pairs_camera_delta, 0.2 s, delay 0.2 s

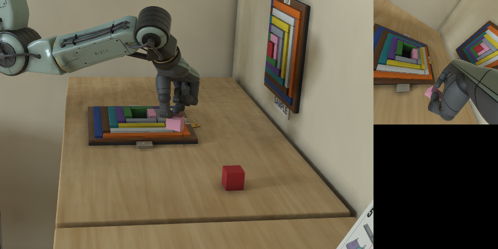R -29 -17 1446, 1 96 30, 45 -27 85, 6, tips 22 37 129, 24 70 131, 8 54 76, -14 52 67. Base. Camera 542, 5 -94 -33

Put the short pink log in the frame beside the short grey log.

position x=-58 y=-34 z=+90 rotation rx=+1.7 ry=-22.6 rz=-5.7 grip=-6 thumb thumb_x=+1 thumb_y=+8 thumb_z=-3 index index_x=+1 index_y=-7 index_z=-3 middle middle_x=+0 middle_y=-1 middle_z=+1 ring ring_x=+0 ring_y=+0 ring_z=+0 | base forward=+0 left=+0 turn_left=+0.0
